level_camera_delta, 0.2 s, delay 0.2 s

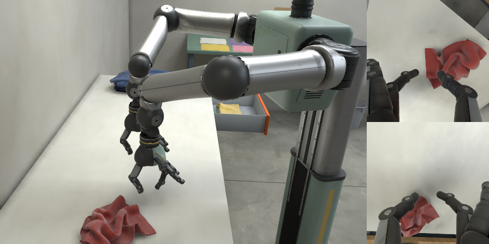R -133 658 1196, 1 100 1, 99 -1 13, 36, tips 0 -28 145, 23 102 129, 0 26 147, -23 102 129. L -73 658 971, 0 100 -1, -90 0 -44, 37, tips 0 28 145, 23 -99 132, 0 -27 147, -23 -103 129. Base. Camera 1625, 2 41 91, 100 -5 0

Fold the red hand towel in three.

R489510490500516500501t500500500i500500500m500500500r500500500 L508510489500468501499t500500500i500497497m500500500r500500500 B500500500
